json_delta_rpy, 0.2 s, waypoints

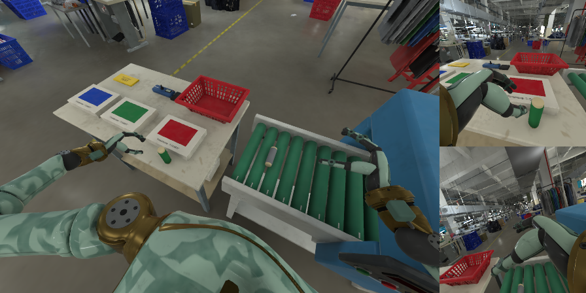R 413 -126 1139, 38 88 -30, 91 -30 29, 81, tips 13 -10 103, 18 89 104, 3 90 105. L 256 442 968, 44 -56 -70, -84 -53 -10, 40, tips 13 -13 105, 18 -66 105, 3 -66 106. Camera 114 34 1436, 49 25 -84, 45 -89 0

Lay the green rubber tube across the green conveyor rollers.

{"right": {"position": {"x": 0.1, "y": 0.0, "z": 0.0}, "rotation": {"roll": 0.1, "pitch": 0.0, "yaw": 0.0}}, "left": {"position": {"x": -4.4, "y": 7.3, "z": -12.3}, "rotation": {"roll": -3.0, "pitch": 3.5, "yaw": 3.4}, "thumb": {"thumb_x": 0.1, "thumb_y": 0.8, "thumb_z": 0.0}, "index": {"index_x": -0.5, "index_y": -0.1, "index_z": 0.0}, "middle": {"middle_x": 0.0, "middle_y": -0.1, "middle_z": 0.0}}}
